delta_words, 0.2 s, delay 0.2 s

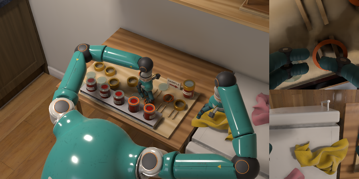R 283 1147 879, 0 100 0, -83 0 56, 126, tips 0 -75 146, 12 74 147, -12 74 147. L 5 1354 1199, 0 100 1, 51 1 -86, 13, tips 0 16 130, 12 -14 131, -12 -14 131. Base. Camera 1383, -3 73 68, 100 4 0

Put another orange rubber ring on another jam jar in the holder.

R right 0i500500500m500500500 L down 4 away 1 tipaway 0 close 1t500500500i500500500m500500500 B500500500
